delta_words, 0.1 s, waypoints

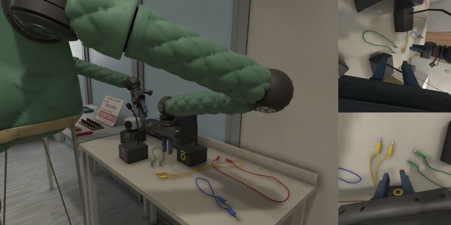R -7 438 1046, 0 100 0, -73 -1 68, 26. L -130 327 1313, 40 69 -61, 15 -70 -69, 36. Base. Camera 539, 0 24 97, 100 0 0

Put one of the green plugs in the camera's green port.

R left 35 down 7 away 19 ccw 21 L right 0 tipaway 0 B500500500
